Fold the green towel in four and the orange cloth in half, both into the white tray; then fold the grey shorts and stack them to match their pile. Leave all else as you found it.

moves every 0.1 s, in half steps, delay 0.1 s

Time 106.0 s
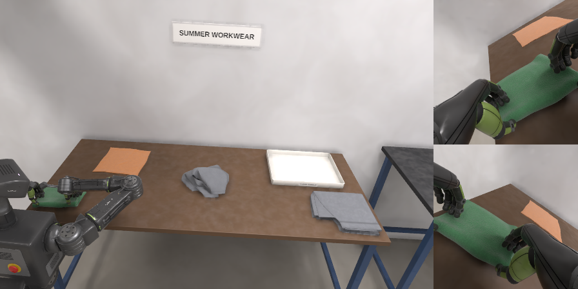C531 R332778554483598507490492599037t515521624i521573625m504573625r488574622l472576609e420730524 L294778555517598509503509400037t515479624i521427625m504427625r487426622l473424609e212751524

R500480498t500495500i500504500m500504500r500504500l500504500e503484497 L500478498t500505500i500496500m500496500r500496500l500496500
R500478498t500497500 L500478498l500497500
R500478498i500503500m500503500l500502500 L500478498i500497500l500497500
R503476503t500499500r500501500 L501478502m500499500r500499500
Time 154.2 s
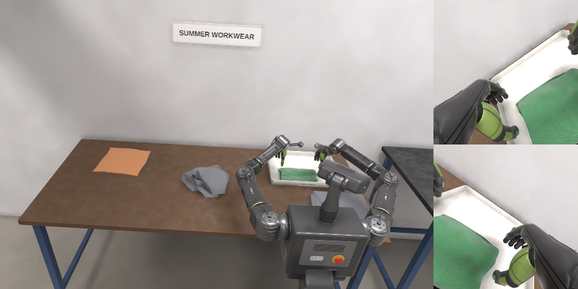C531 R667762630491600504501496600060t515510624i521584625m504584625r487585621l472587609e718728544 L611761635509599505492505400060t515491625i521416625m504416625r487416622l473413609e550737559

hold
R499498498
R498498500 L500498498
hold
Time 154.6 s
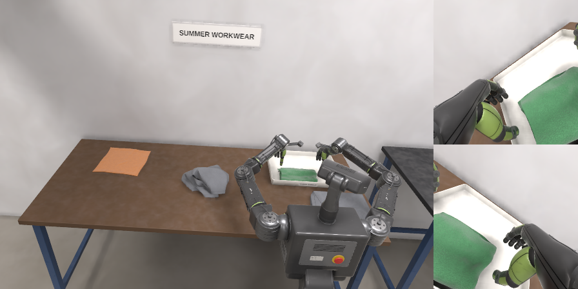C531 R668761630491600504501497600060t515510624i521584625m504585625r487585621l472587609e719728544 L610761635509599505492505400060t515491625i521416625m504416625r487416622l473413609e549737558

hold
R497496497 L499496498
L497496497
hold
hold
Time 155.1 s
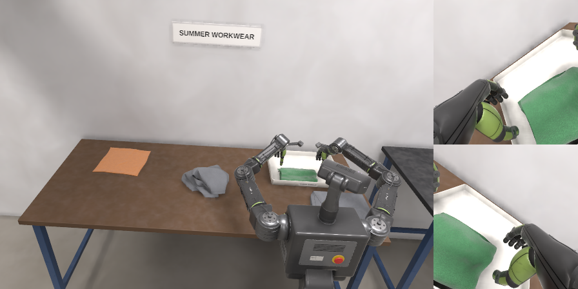C531 R668761630491600504501497600060t515510624i521584625m504585625r487585621l472587609e719728544 L610760634509599505492505400060t515491625i521416625m504416625r487416622l473413609e549737558

hold
R488484499t500504500i500498500m500499500r500497500l500498500 L492484498t501497500i500502500m500501500r500502500l500503500
R478468499500502500500t501512499i500494500m500497500r500494500l500494500 L486470499498502500500t501487499i500507500m500504500r500506500l500507500
R467456499500504500500t500505500m500495500l500496500 L480458499t500496500i500505500m500505500r500505500l500504500
R465452500500504500500t500504500i500495500m500495500r500495500l500496500 L478454499498502500500t500496500i500505500m500505500r500505500l500504500
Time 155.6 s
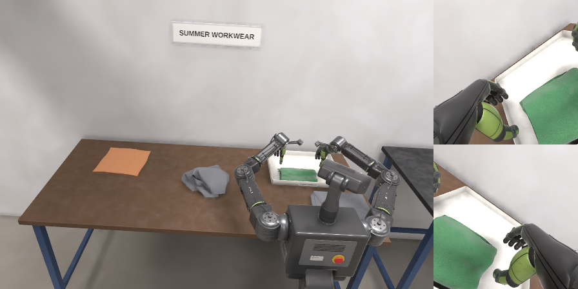C531 R665757630491600503502497600050t516517624i521580625m504583625r487581621l472582609e715725546 L608757635509600504491504400049t515484624i521420625m504419625r487419622l473418609e548734558

R467454499500504500500i500496500m500495500r500496500l500496500 L480456499t500499500i500504500m500505500r500504500l500503500
R474462498m500495500 L484464498t500489498i500505499m500502499
R484478498t500508499i500496500m500499500 L490478498t500498500i500502500m500502500
Rt500501500i500499500m500498500 L496490499t501490498i500506499m500504499
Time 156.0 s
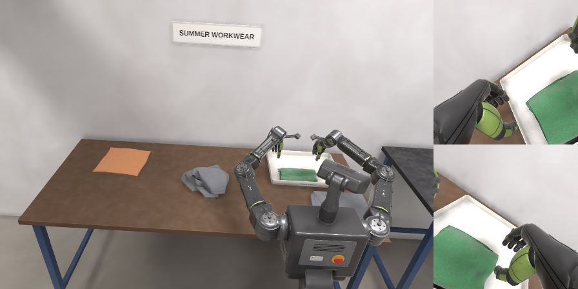C531 R658748630491600504504497600043t515518624i521576625m504576625r487576621l472578609e710721547 L604748635509600503491504401038t515478624i521426625m504424625r487424622l473422609e548730558

Rt500509499i500495500m500497500 Lt500504501i500499501m500501501
Rt500497501i500501500m500499500
hold
Li500499500
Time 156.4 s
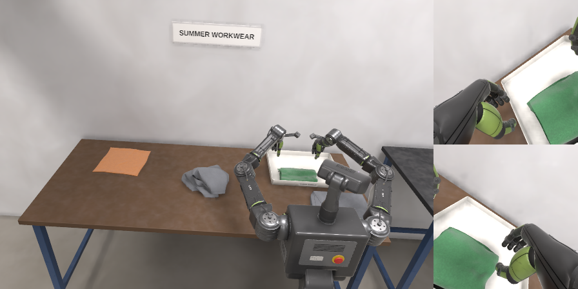C531 R658748630491600504504497600037t515522624i521573625m504575625r487576621l472578609e710721547 L604748635509600503491504400040t515480624i521425626m504425626r487424622l473422609e548730558

B500501500
B500504500
B501509500
B501514500
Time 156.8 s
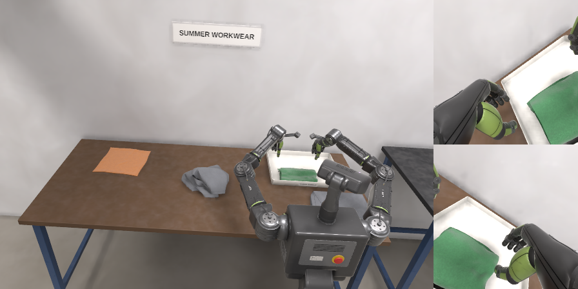C531 R658748630491600504504497600041t515519625i521575625m504575625r487576621l472578609e708721548 L603748635509600503491504400041t515481625i521425626m504425626r487424622l473422609e547730558

B501519500
B501524500
B501528500
B502532500
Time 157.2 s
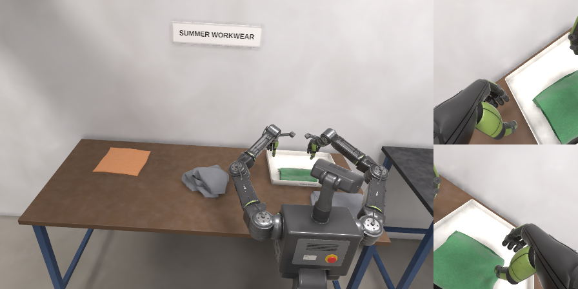C531 R649748631491600504504497600041t515519625i521575625m504575625r487576621l472578609e698721548 L594748636509600503491504400041t515481625i521425626m504425626r487424622l473422609e537730559

B502537500
B502541500
B502545500
B503548500
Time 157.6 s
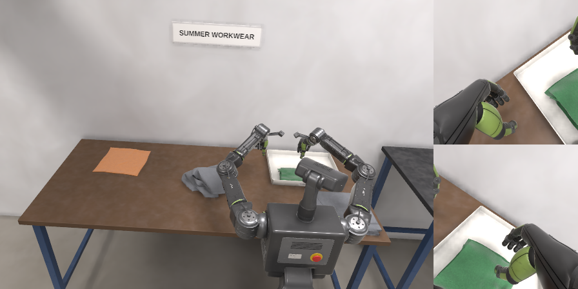C531 R632748633491600504504497600041t515519625i521575625m504575625r487576621l472578609e681721550 L578748637509600503491504400041t515481625i521425626m504425626r487424622l473422609e520730560

B503552499
B503555499
B503559500
B503562500
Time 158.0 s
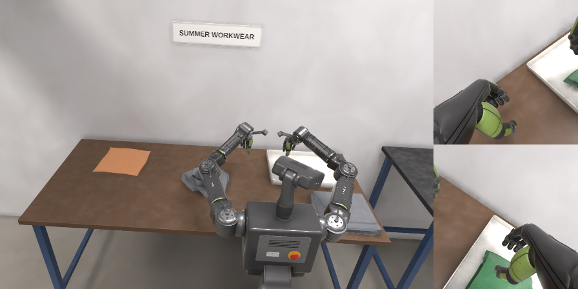C531 R610748634491600504504497600041t515519625i521575625m504575625r487576621l472578609e658721551 L556748639509600503491504401041t515481625i521425626m504425626r487424622l473422609e496730562

B503564500
B503566500
B504569500
B504571499
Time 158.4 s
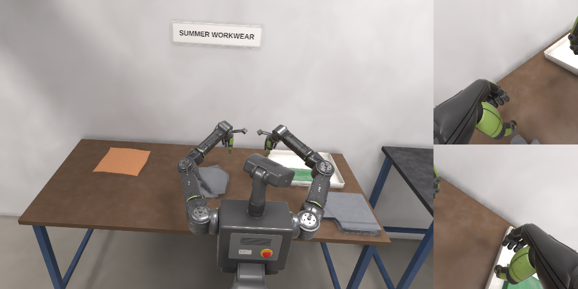C531 R582748636491600504504497600041t515519625i521575625m504575625r487576621l472578609e630721554 L528748641509600503491504401041t515481625i521425626m504425626r487424622l473422609e468730564

B504572499
B504574500
B504574500
B504575500
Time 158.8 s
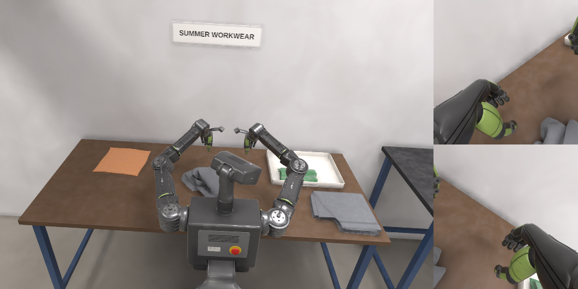C531 R551748639491600504504497600041t515519625i521575625m504575625r487576621l472578609e598721556 L497748644509600503491504401041t515481625i521425626m504425626r487424622l473422609e437730567

B503575500
B503576500
B504575499
B504575499
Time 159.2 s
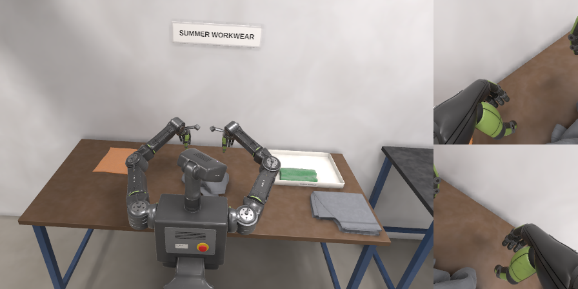C531 R518748641491600504504497600041t515519625i521575625m504575625r487576621l472578609e566721559 L464748646509600503490504401041t515481625i521425626m504425626r487424622l473422609e404730570

B504573500
B504573500
B504570500
B504569500
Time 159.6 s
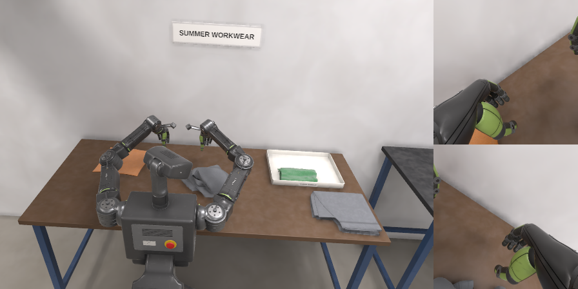C531 R487748644492600504504497600041t515519625i521575625m504575625r487576621l472578609e535721561 L433748649509600503490504401041t515481625i521425626m504425626r487424622l473422609e373730572

B503567500
B503565499
B503562499
B503559500
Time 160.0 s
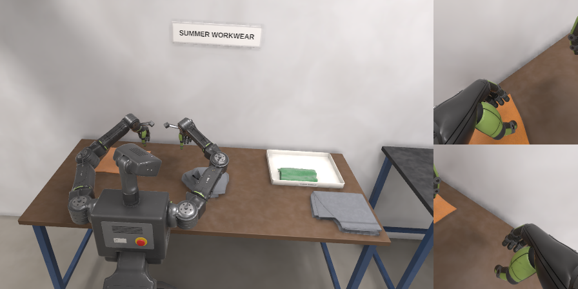C531 R459748646492600504505497600041t515519625i521575625m504575625r487576621l472578609e507721563 L404748651509600503490504401041t515481625i521425626m504425626r487424622l473422609e345730575

B503555500
B503553500
B503549500
B502545500
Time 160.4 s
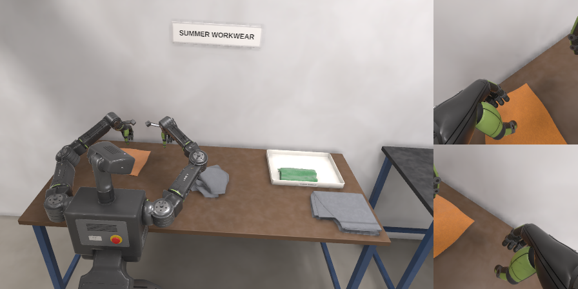C531 R435748649492600504505497600041t515519625i521575625m504575625r487576621l472578609e484721565 L381748654509600503490504401041t515481625i521425626m504425626r487424622l473422609e322730577

B502540500
B502537500
B502533500
B501528499
